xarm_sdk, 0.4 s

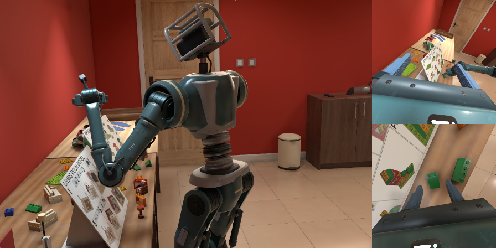R 537 -68 59, 33 -8 -94, -23 -97 0, 57. L 417 281 433, 80 -56 -22, -57 -82 3, 110. Base. Camera -893 1216 672, 63 -75 -22, -77 -64 -4
right.set_servo_cartesian([537.3, -68.0, 58.7, 179.7, -19.7, -13.4])
right.set_gripper_position(444)
left.set_servo_cartesian([417.1, 281.4, 433.0, 172.7, -76.9, -27.6])
left.set_gripper_position(850)
base.move(0.0, 0.0, 0.0)

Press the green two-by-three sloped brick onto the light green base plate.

right.set_servo_cartesian([543.7, -68.6, 40.5, 179.7, -19.7, -13.9])
right.set_gripper_position(366)
left.set_servo_cartesian([417.1, 281.4, 432.8, 172.6, -76.9, -27.6])
